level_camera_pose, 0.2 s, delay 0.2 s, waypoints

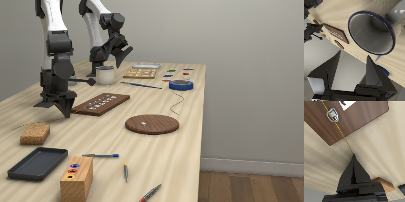R -285 420 1382, -6 99 -8, 79 0 -62, 0. L -182 324 1916, 19 60 -77, 64 52 56, 75. Camera 432, 0 26 97, 100 -1 0
R429605595494599492579500438000 L454581729519560423564552556075

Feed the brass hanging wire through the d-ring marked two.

R433604598494600493586501449000
